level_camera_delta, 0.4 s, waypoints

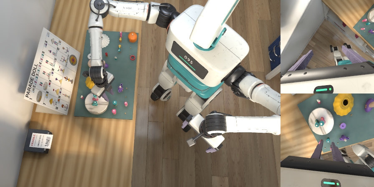R -147 1295 443, 12 99 -10, 55 1 83, 36. L 258 1033 172, 0 100 0, -69 0 73, 128. Base. Camera 1436, 2 94 33, 100 -2 0

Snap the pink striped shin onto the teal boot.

R583538485498500493500 L500500500 B500500500
